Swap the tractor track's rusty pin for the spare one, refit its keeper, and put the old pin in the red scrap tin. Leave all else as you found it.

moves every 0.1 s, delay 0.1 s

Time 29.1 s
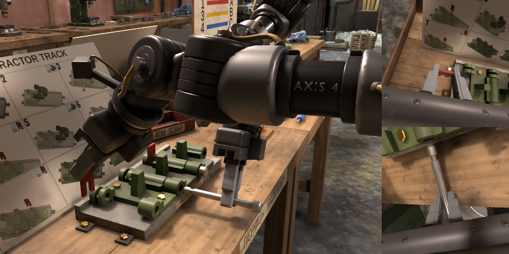C519 R514591404484593468541536584011e548514486 L458566386440574530544500590025e556523328

R493499504
R489499506
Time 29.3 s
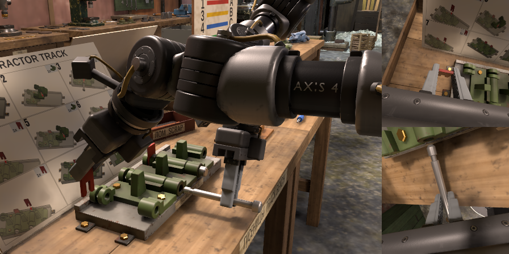C519 R513591404484593468541536584011e548514486 L458566386440574530544500590025e556523328

R486500507
R481500510
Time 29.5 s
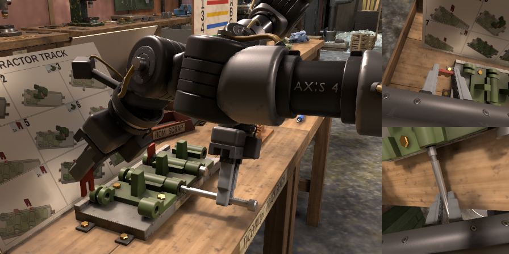C519 R511591405484593468541536584011e547513486 L458566386440574530544500590025e556523328

R476499512
R473499514e485489500
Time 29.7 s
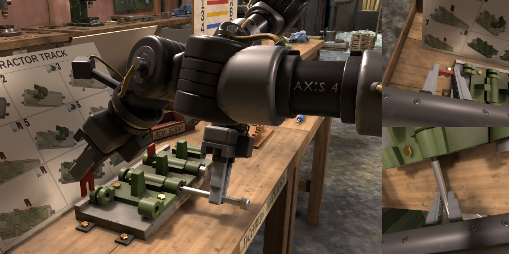C519 R508591407484593468541536584011e546513486 L458566386440574530544500590025e556523328

R473499514
R479499511
